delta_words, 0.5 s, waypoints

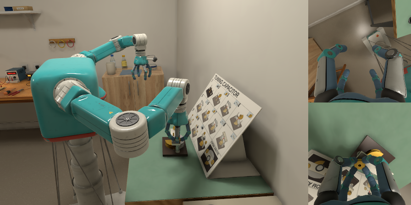R 80 448 691, 0 100 0, 17 0 98, 19, tips 0 -16 121, 16 0 121, 0 17 122, -17 0 121. L -84 326 1197, 0 100 0, 46 0 -89, 80, tips 0 46 123, 47 0 124, 0 -47 124, -47 0 124. Base. Camera 1376, -1 39 92, 100 3 0

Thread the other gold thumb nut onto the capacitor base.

R up 3 away 1 ccw 3 open 3t500497500i502500500m500502500r498500500 L right 0 open 1t500500500i500500500m500500500r500500500 B500500500
